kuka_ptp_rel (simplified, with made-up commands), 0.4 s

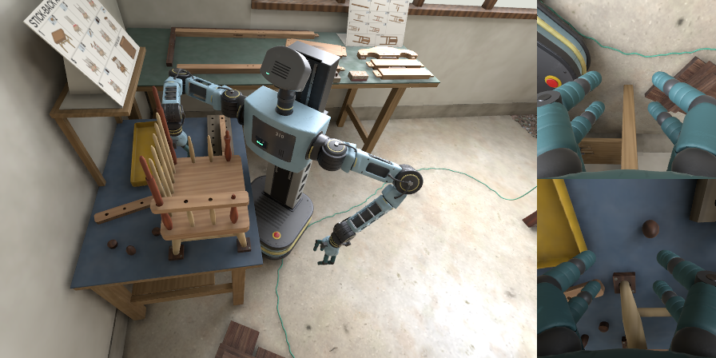R joints 91 89 -77 136 -82 100 96, 330 -314 755, 2 -3 -100, -66 75 -3, 60, tips 19 -38 131, 19 38 131, -19 38 131, -19 -38 131. L joints 86 110 -146 124 -127 32 73, 197 381 444, 15 -15 -98, 71 71 0, 50, tips 19 33 131, 19 -33 131, -19 -33 131, -19 33 131. Torso joints 424. Base. Camera 807 381 1595, -56 -30 -77, -56 82 9

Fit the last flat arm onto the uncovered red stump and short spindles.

R: PTP_REL {A1 -5.83, A2 -6.43, A3 -3.56, A4 -19.13, A5 -6.68, A6 -5.60, A7 9.37}
R: GRIP(60.5)
L: GRIP(49.5)
